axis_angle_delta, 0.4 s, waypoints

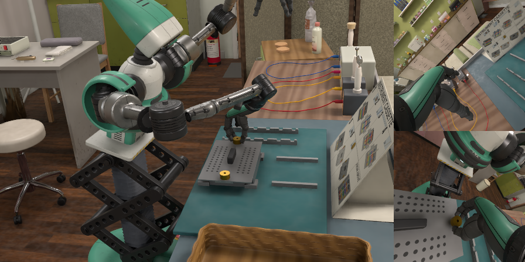R 443 -50 71, 1 0 -100, -92 38 -1, 22, tips 15 28 124, 24 66 125, 6 64 125, -9 40 62, -20 39 56. L 481 281 409, 0 0 -100, -100 0 0, 96, tips 15 12 123, 21 -106 124, 4 -106 125, -13 -107 122, -28 -104 102. Base. Camera 893 -1366 765, -37 82 -43, 92 38 -8

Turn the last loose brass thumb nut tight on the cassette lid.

right position: 0.1 -0.2 0.0; rotation: 0.00 0.00 -1.00 53.1; gripper: 0.7; thumb: 0.3 2.2 -0.7; index: -0.2 -1.0 -0.3; middle: -0.1 -1.1 -0.5; ring: -0.1 0.0 -0.4; little: 0.0 0.1 -0.3
left position: 0.0 0.0 0.1; rotation: 0.38 -0.93 -0.05 0.1
base: 0.0 0.0 0.0
